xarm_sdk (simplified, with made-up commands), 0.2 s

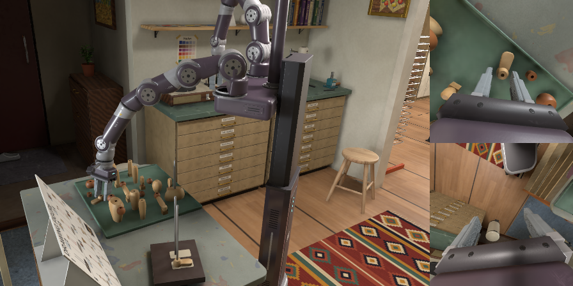R 306 -277 359, 0 0 -100, 0 100 0, 94. L 497 432 24, 2 18 -98, 99 -11 0, 40. Base. Camera -376 1427 799, 34 -86 -39, -92 -38 4
right.set_servo_cartesian([306.1, -276.8, 358.6, 180.0, 0.0, 180.0])
right.set_gripper_position(850)
left.set_servo_cartesian([497.1, 432.2, 23.8, 179.8, -10.3, 83.5])
left.set_gripper_position(358)
base.move(0.0, 0.0, 0.0)

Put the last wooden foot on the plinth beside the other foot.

right.set_servo_cartesian([306.1, -276.8, 358.6, 179.9, 0.1, 180.0])
left.set_servo_cartesian([496.9, 432.3, 23.2, 179.7, -10.4, 83.4])
